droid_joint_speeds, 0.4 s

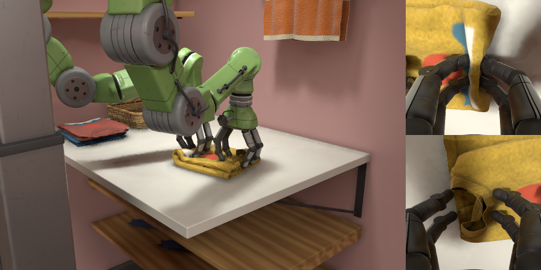R joints -15 -8 27 88 132 136 45, 435 -86 829, -1 6 -100, -18 98 6, 53, tips 18 -35 147, 18 35 147, -18 35 146, -18 -34 146. L joints -21 -18 39 83 140 126 77, 408 51 822, 2 -9 -100, -16 98 -9, 2, tips 18 8 146, 18 -9 146, -18 -9 145, -18 10 147. Torso joints 750. Base. Camera -351 -797 1193, 66 70 -27, 73 -68 -1

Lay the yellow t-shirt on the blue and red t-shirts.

[0.09, -0.01, 0.00, 0.00, 0.01, -0.02, -0.08, 0.58, 0.000, 0.000, 0.000, 0.000, 0.000, 0.000, 0.000, 0.000, 0.000, 0.000, 0.000, 0.000, 0.00, 0.00, 0.00, 0.00, 0.00, 0.00, 0.00, 1.00, 0.000, 0.000, 0.000, 0.000, 0.000, 0.000, 0.000, 0.000, 0.000, 0.000, 0.000, 0.000, 0.000, 0.000, 0.000, 0.000]
